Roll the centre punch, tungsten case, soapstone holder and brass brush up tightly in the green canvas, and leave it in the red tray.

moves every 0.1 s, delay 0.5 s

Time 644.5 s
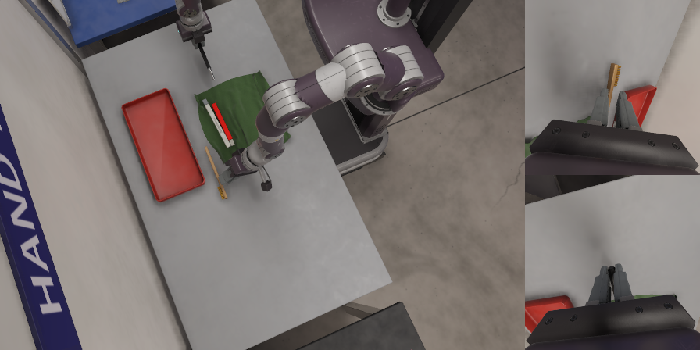C577 R444850437500600500592500539012e469728443 L465855328441576475430435470018e510743346

L497499502503500492500
L496498502503500493500
L500499503503500494500
L502500502502500496500
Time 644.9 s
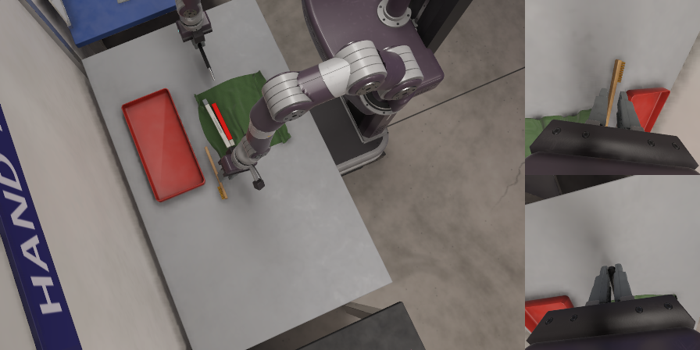C577 R444850437500600500592500539012e469728443 L464854330459589483418455465021e509737347

hold
L500499502501500499503
L499499505503500496500
L500499502503500491500
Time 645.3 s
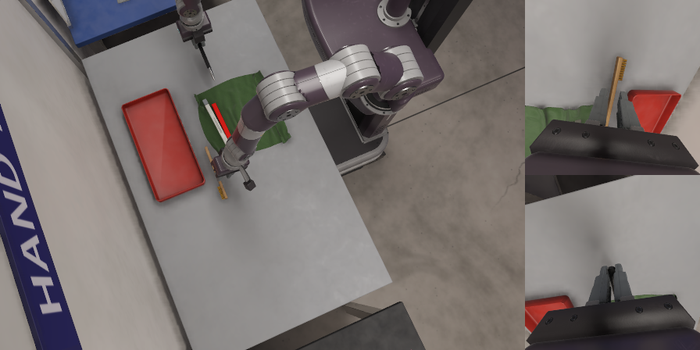C577 R444850437500600500592500539012e469727443 L463854330470594487413467463021e505735347

L500499499502499488500
L499498499503499486500
L498498504506500485500
L498497504505500489500
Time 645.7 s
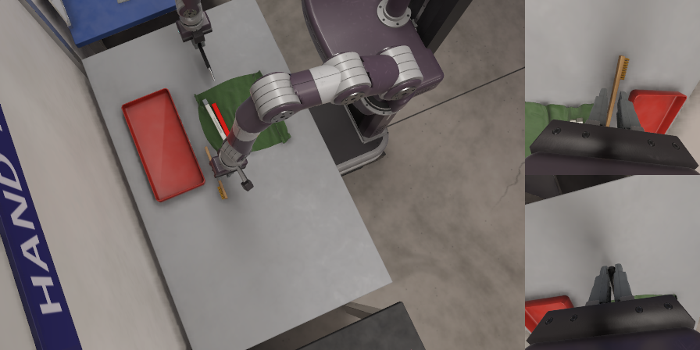C577 R444850437500600500592500539012e469727443 L463854331475596490411473463024e503734346

hold
L501499501501500499500
hold
hold
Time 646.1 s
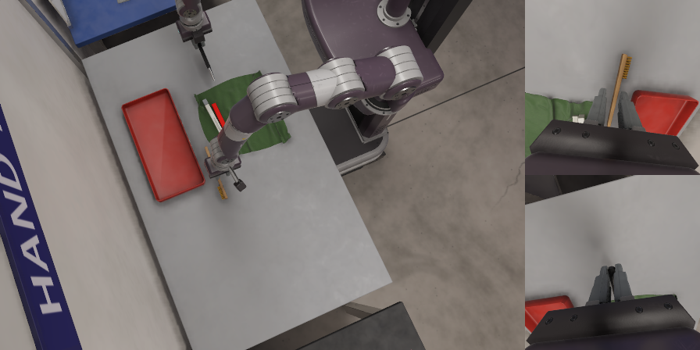C577 R444850437500600500592500539012e469728443 L462854332490599495409489461024e501736346

L512501515500500501487
L522504531500500501476
L527507539500499500500
L526509538500498499500
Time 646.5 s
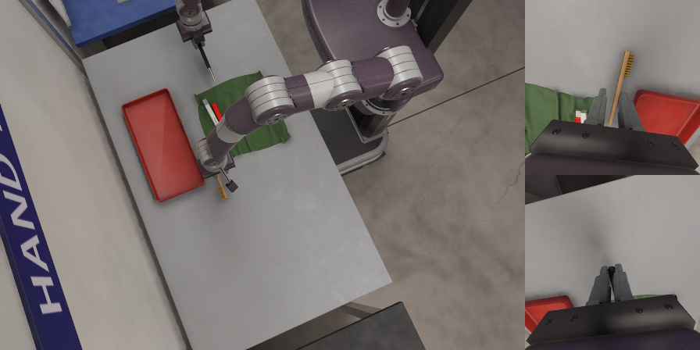C577 R444850437500600500592500539012e469727443 L461853333500600500408500461024e500739346

L519513529500497500500
L511516518500496500500
L505516509
L501512504
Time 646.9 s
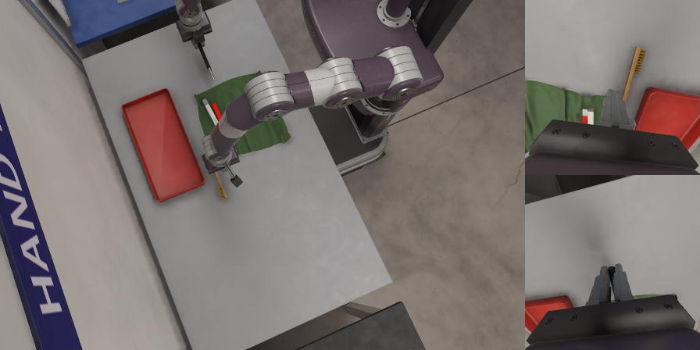C577 R444850437500600500592500539012e469728443 L465854339499600500408499461000e500737349

L501506501
hold
hold
L501499500
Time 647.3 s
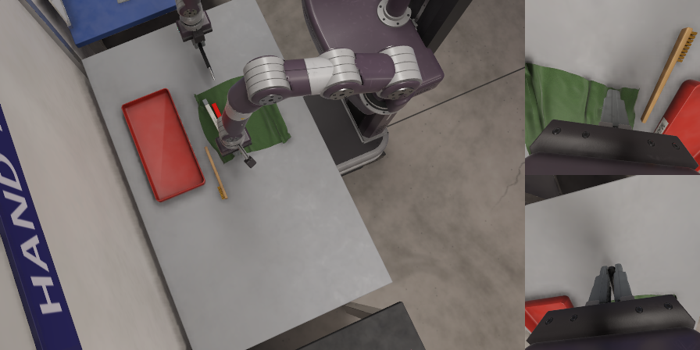C577 R444850438500600500592500539012e469728443 L473860351499600499410499457000e498738357

L500500501
L499500504
L499499507
L498499508
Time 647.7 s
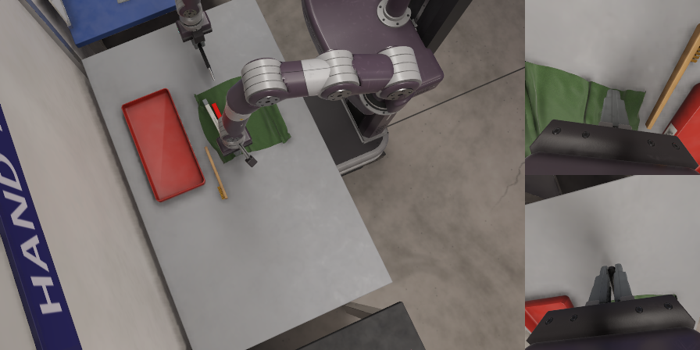C577 R444850437500600500592500539012e469728443 L473863352500600500410499456000e497741357

L498499508
L497499508
L497499507
L497499507
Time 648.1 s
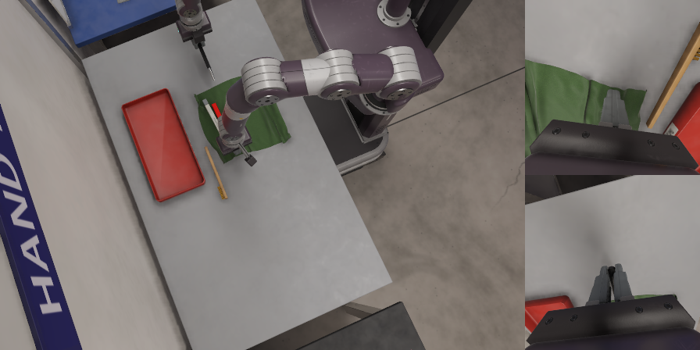C577 R444850437500600500592500539012e469728443 L473863354500600500410500456000e497741358

L498499507
L498499508
L498498507
L498489503
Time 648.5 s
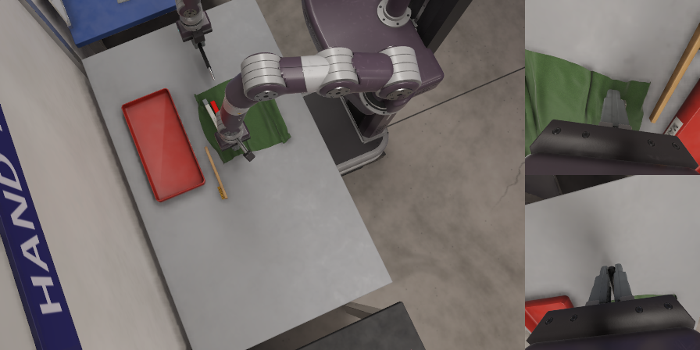C577 R444850437500600500592500539012e469728443 L471863357500600500410500456000e496741360

L497480502500500500524
L489481513500499500500
L479488528500498500530
L474494538
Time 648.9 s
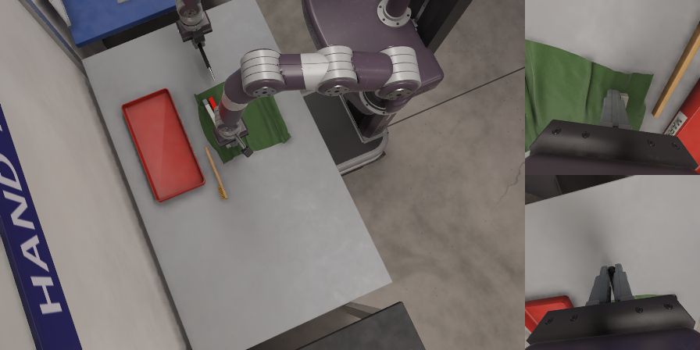C577 R444850437500600500592500539012e469728443 L470863360500600500410500456000e496741363

L476496538501499500500
L485497524501499501500
L495499509
hold
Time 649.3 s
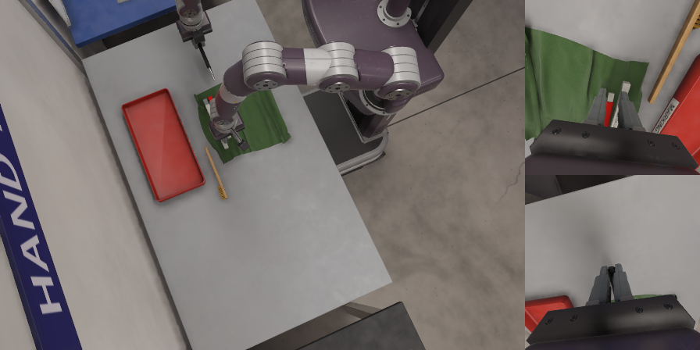C577 R444850437500600500592500539012e469728443 L466857364500600499410499456038e497737365

hold
hold
hold
hold
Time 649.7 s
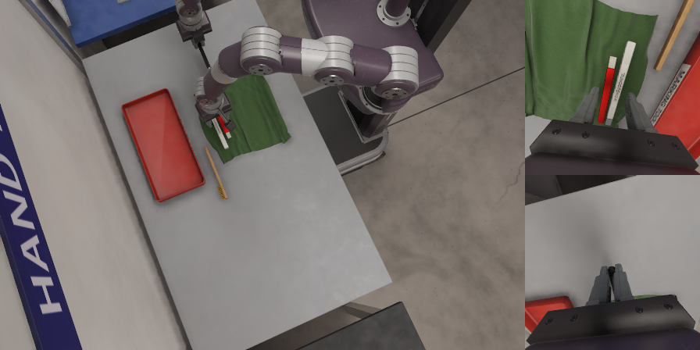C577 R443850438500600500592500539012e469728443 L458856377500600500411499454048e496740375

L502499499
hold
hold
L501499499
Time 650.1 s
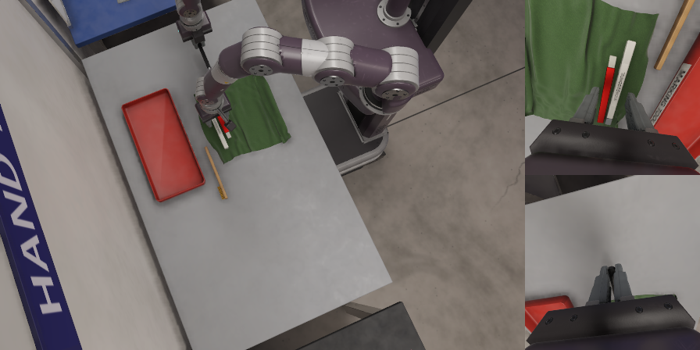C577 R444850437500600500592500539012e469728443 L458856376499600500411499454048e496740375

hold
L501503500500501500500
L501510502500502500500
L501515503500503500500
L500514502
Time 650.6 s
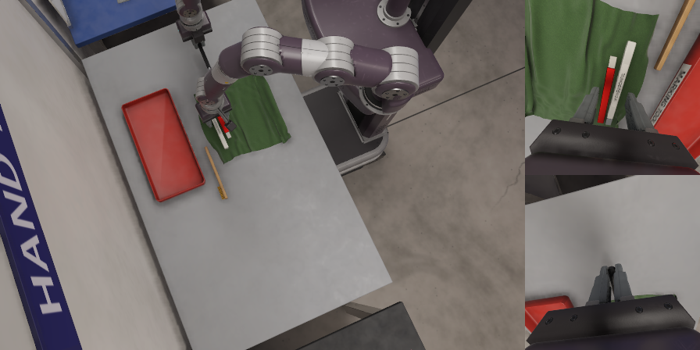C577 R444850437500600500592500539012e469728443 L458856376499600500411499454048e496740375

L501510500
L501506500
L501504500
hold
hold
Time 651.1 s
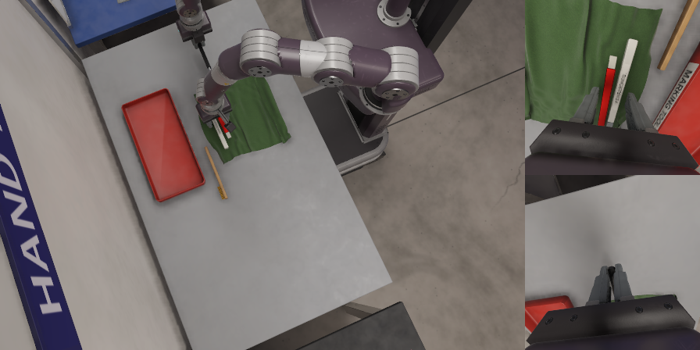C577 R444850437500600500592500539012e469728443 L458860377500600500410500456048e495743375

L501498499500500500490
hold
hold
hold
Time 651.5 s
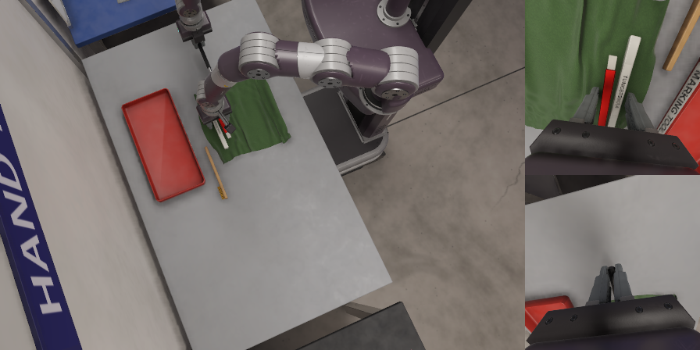C577 R444850437500600500592500539012e469727443 L457863377500600500410500457048e494747375

L501499500500500500494
hold
hold
L501500500500500501490
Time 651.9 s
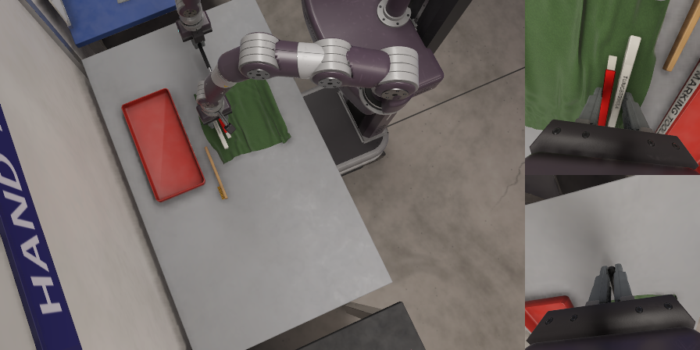C577 R444850437500600500592500539012e469728443 L457863377500600500410500457038e494747375

hold
L502499499500500500500
hold
hold
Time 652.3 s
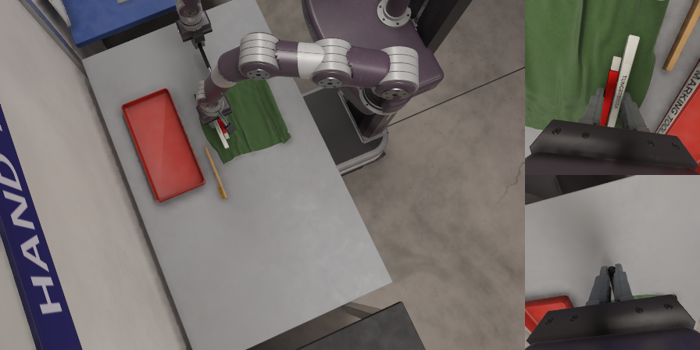C577 R444850437500600500592500539012e469728443 L457863377500600500410500457032e494747375

L501500500
hold
hold
hold
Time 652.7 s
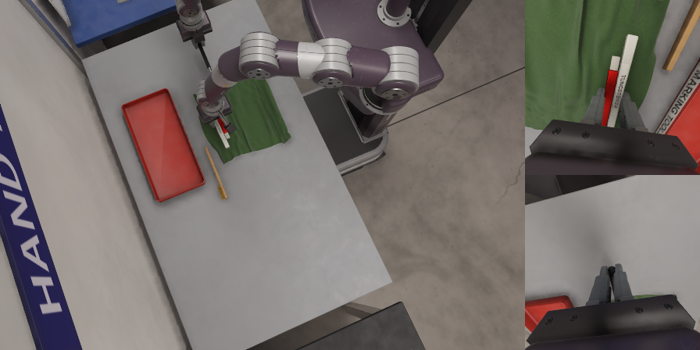C577 R444850438500600500592500539012e469728443 L458863377499600500410499457029e494747375

hold
hold
hold
hold
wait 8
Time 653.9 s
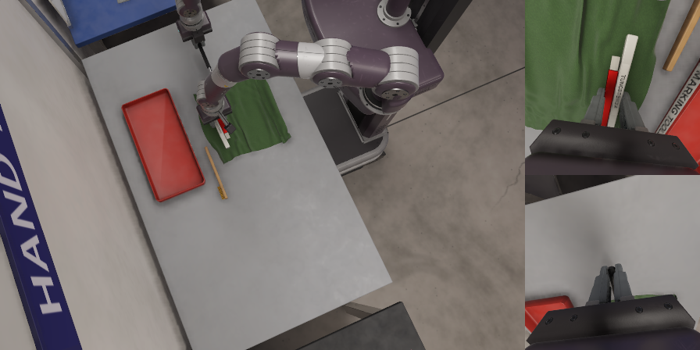C577 R444850437500600500592500539012e469728443 L458863377500600500410500457029e494747375

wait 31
L503495500
L505492501500501500500
L508493502500503500500
L511497503500504500500
L509503502500503500500
L504505501
L501504500
